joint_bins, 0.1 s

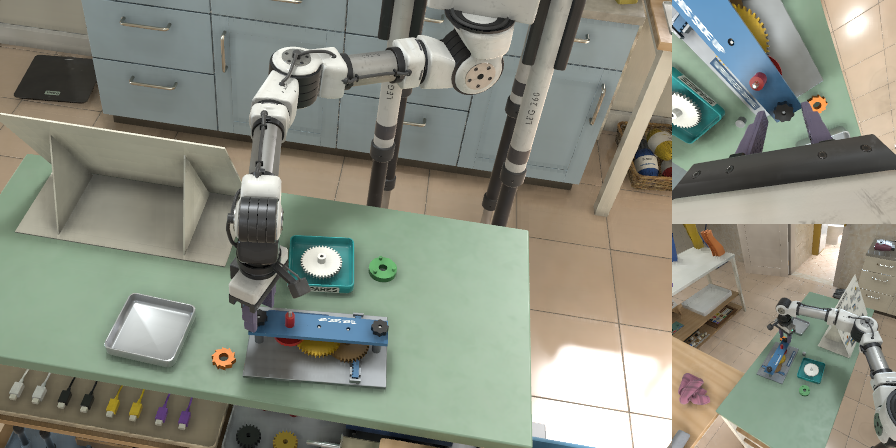R joints 63 94 -91 75 94 -90 115, 793 -267 952, 0 -1 -100, 97 -23 0, 48. Torso joints 666. Base. Camera 1568 -28 2008, -69 -11 -72, -21 98 6

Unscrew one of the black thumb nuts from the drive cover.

128 127 128 128 127 129 128 111 128 128 128 128
